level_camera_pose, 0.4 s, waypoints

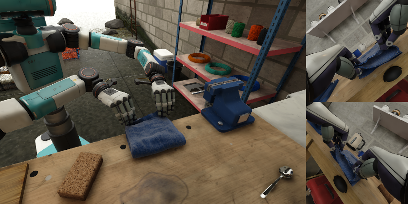R -67 377 426, 47 81 -36, 64 -59 -50, 0, tips 16 47 121, 22 54 121, 4 49 124, -12 48 119, -28 50 106. L 36 376 458, 12 74 -66, -13 67 73, 4, tips 15 -36 123, 21 -57 122, 4 -52 125, -13 -48 119, -28 -50 106. Camera 566, 1 58 82, 100 -2 0
R483594356547581464564441450000t500500500i500500500m500500500r500500500l500500500 L509594365512574434487567573004t500500500i500500500m500500500r500500500l500500500

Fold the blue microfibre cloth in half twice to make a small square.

R484594356546581464564441450000t505534476i498478489m501487493l500501500 L509594364512574434487567573000t500495498i500503499m500504499
